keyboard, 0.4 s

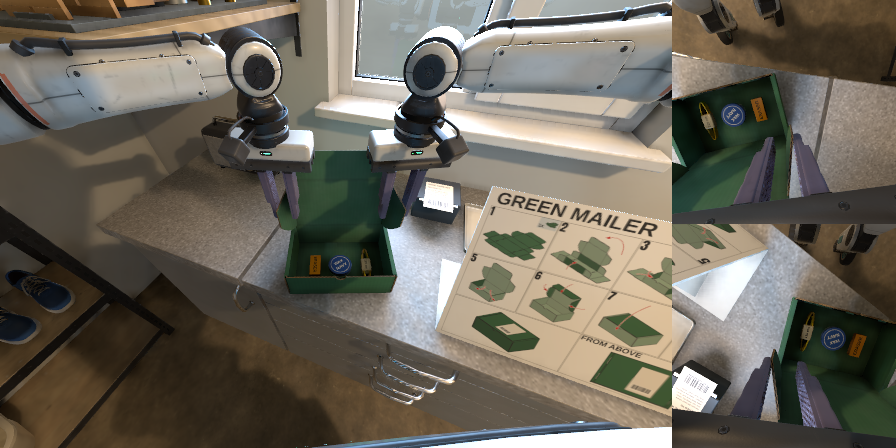R 118 332 349, 0 100 7, -99 1 -11, 35. L -102 331 347, 0 100 7, -100 0 8, 25. Base. Head -5 47. Camera 502, 0 73 68, 100 0 0

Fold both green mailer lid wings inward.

R> d45 f2 s15 q31 l2 z10 L> a45 f1 s16 e31 j2 z20
